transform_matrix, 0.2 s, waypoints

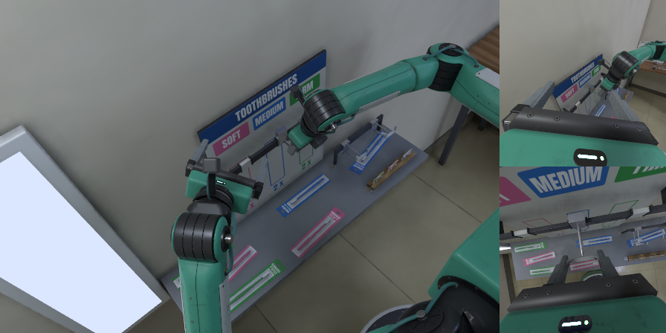R 616 57 381, 40 0 -92, 1 -100 0, 56. L 535 298 622, 63 -73 -26, -77 -57 -28, 110. Base. Camera 96 508 1217, 53 -29 -80, -61 -78 -13
right matrix: 0.918 0.007 0.396 0.616 0.007 -1.000 0.000 0.057 0.396 0.003 -0.918 0.381; gripper: 0.056
left matrix: -0.052 -0.773 0.632 0.535 -0.378 -0.571 -0.729 0.298 0.924 -0.277 -0.263 0.622; gripper: 0.110
base: 0.000 0.000 0.000

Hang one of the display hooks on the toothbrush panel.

right matrix: 0.910 0.007 0.416 0.616 0.012 -1.000 -0.010 0.057 0.415 0.014 -0.910 0.359; gripper: 0.050
left matrix: -0.053 -0.773 0.632 0.535 -0.380 -0.570 -0.729 0.298 0.924 -0.279 -0.263 0.622
base: 0.000 0.001 -0.001
